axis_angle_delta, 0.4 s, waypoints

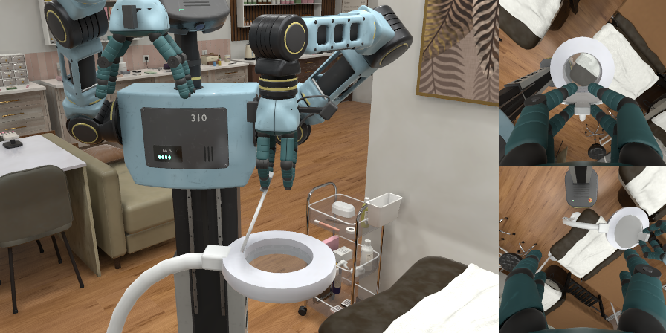R 412 14 1496, 0 0 -100, 0 100 0, 112, tips 19 -66 131, 19 66 131, -19 66 131, -19 -66 131. L 406 221 1348, 0 0 -100, 100 -10 0, 14, tips 19 15 131, 19 -15 131, -19 -17 132, -19 17 132. Camera 1124 244 1616, -94 -9 -33, -9 100 -2

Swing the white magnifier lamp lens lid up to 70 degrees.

right position: 0.0 0.0 0.0; rotation: 0.79 -0.61 0.07 0.1
left position: 0.0 0.0 0.0; rotation: -0.60 0.76 0.24 0.4; gripper: 1.8; thumb: 0.0 0.7 0.0; index: 0.0 -0.7 0.0; middle: 0.0 0.3 -0.3; ring: 0.0 -0.2 -0.3
